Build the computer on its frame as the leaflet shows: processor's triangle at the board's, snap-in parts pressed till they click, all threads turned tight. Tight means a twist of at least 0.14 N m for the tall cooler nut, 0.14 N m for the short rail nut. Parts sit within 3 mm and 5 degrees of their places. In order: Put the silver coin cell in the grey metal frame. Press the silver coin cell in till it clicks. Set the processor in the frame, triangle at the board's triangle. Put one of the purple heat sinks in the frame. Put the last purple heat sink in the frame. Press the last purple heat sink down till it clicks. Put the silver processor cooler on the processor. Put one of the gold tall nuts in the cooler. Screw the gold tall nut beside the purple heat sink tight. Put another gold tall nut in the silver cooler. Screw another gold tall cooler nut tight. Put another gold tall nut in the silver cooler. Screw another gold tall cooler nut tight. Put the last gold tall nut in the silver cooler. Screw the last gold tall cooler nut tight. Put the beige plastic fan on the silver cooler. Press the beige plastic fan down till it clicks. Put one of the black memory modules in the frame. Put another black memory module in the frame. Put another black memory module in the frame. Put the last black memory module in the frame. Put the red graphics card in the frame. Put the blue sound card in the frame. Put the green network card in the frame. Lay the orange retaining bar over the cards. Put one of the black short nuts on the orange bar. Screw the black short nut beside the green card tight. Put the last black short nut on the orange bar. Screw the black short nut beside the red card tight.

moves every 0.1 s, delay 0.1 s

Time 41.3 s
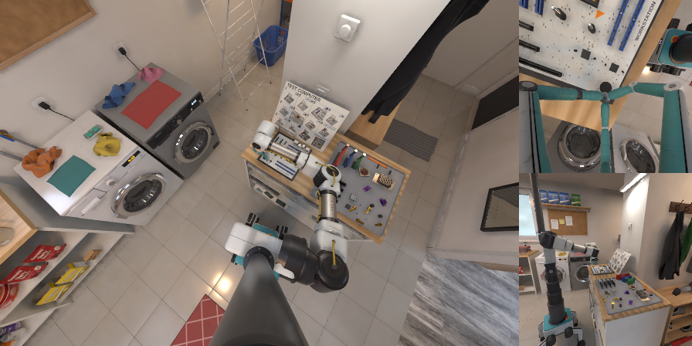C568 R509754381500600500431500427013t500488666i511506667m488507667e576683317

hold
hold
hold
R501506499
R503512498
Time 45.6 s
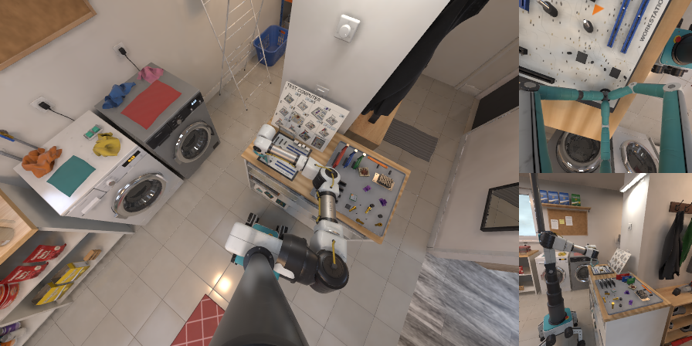C568 R510761380500600500431500427008t500490667i509505667m491505667e576687316

Rt500501500i499499499m501499499
Rt500504499i495497498m504497498
R500501499t500499502i501501502m499501502
R500502499i501501502
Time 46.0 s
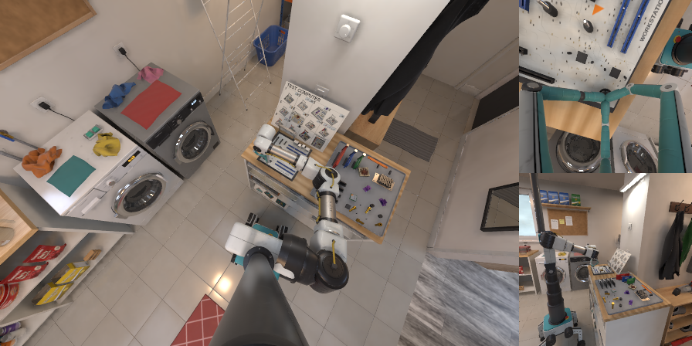C568 R510761380500600500431500427000t500493666i506503665m494503665e576687316

R500504499t500499501
R499504500
R499504500
R498504499
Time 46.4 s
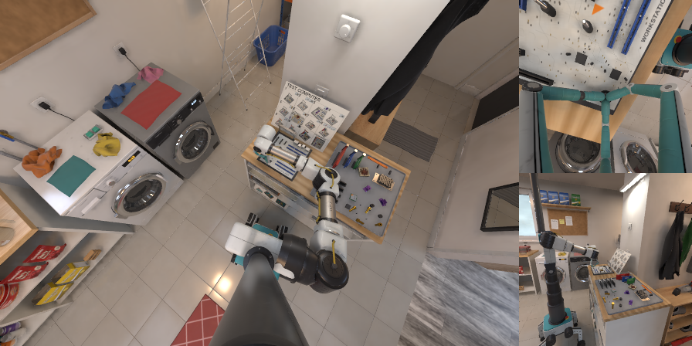C568 R511763380500600500431500427003t500492667i507504667m493504667e576687316

R498505499
R498506499m499500500
R498507499t500499502
R498508499m499500501
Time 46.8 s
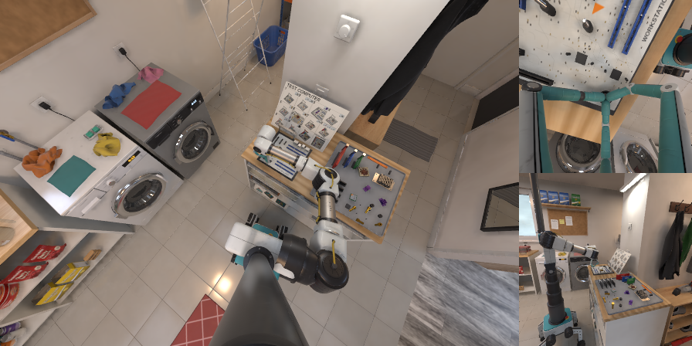C568 R511763381500600501431501427003t500492666i507504667m493504666e576688316

R498510499m499500502
Rt500498503i501500502
R498510499
Rm498500503
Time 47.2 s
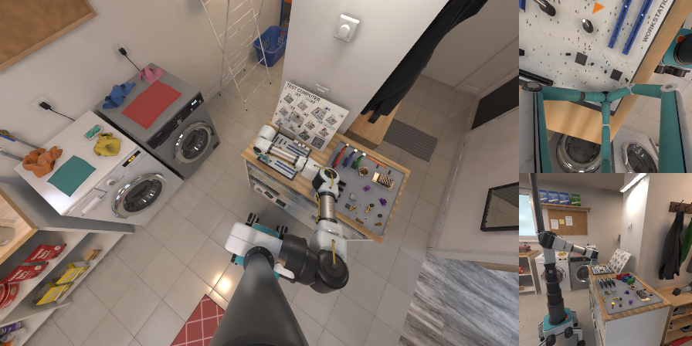C568 R510763382500600501431501427003t500493666i507504666m494505666e575688317

R498500500t500497504
Ri501500503m498499503
Rt500497504
Rm498500502
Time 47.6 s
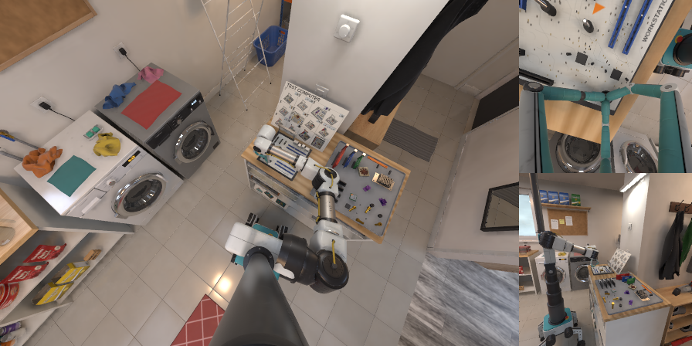C568 R510763381500600500431500427003t500493667i507504668m493504668e575688316

hold
Rt500496503
R498498498t500493502i503502500m496502500
R499486498t500491502i505503500m494503500
R506475495500501500500i503502500m497502500
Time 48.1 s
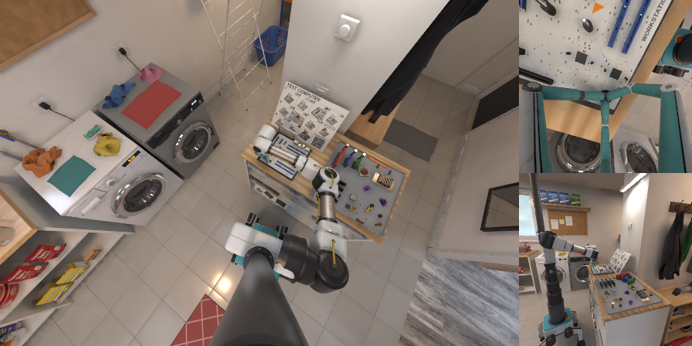C568 R510762381500600500431500427009t500488669i509505669m490505669e575688316

R522469488500503500500t500495499i505503499m496503499
R540474479500506500500t500493498i508505499m492505499
R556484472499509500500t500488498i512507499m488507499
R563492468499510500500m491506500
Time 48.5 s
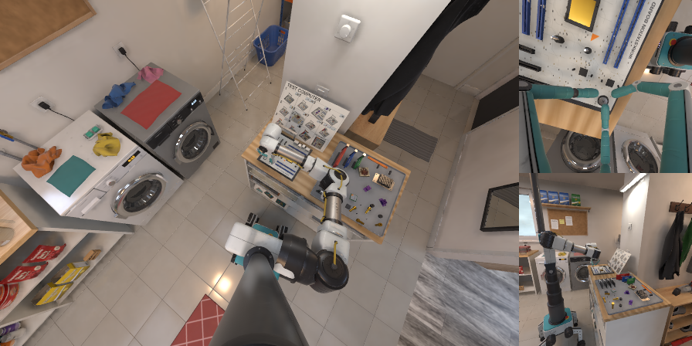C568 R520753376500600501428501431029t500478668i518510668m482510668e585685313

R566497466499511500500i505503500
R567499466500511500500
R567499466499511500500
R566500466499510500500
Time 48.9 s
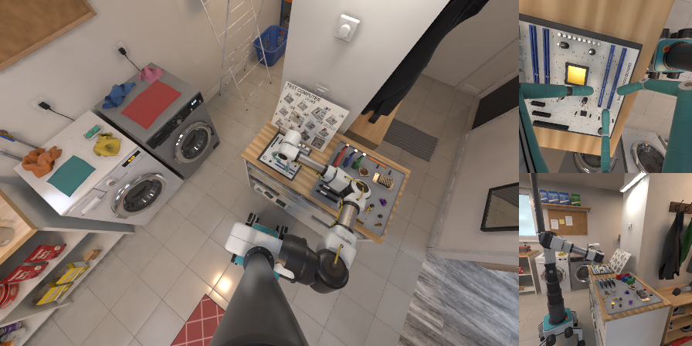C568 R543752364500600501420500441044t500471668i525514667m475514668e605686301

R566499466499510499500
R566500466499511499500e546491448
R566500466499511499500
R567499467500511500500
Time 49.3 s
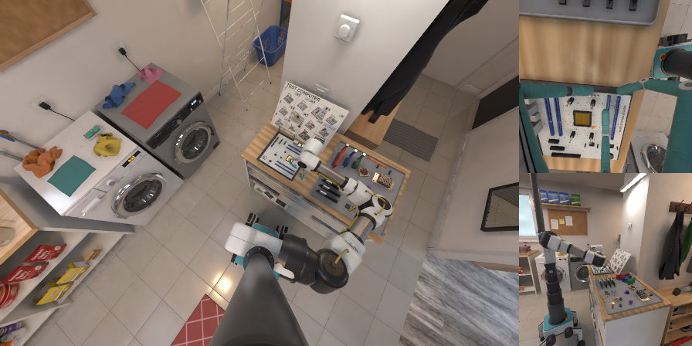C568 R566753352500600501413500452045t500471668i525514667m475514668e622686283

R567499466500510500500
R567499466500511500500
R566499466499511500500
R566499467499511499500
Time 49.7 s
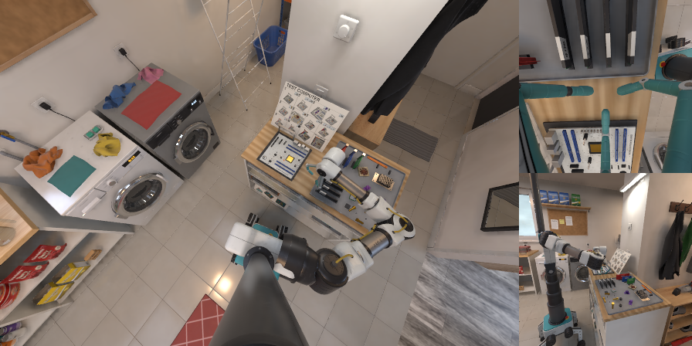C568 R589753341500600501407500463045t500471668i525514667m475514668e634682263

R566499466499510499500
R567499466500510499500
R567499466500511500500
R567500466500511500500
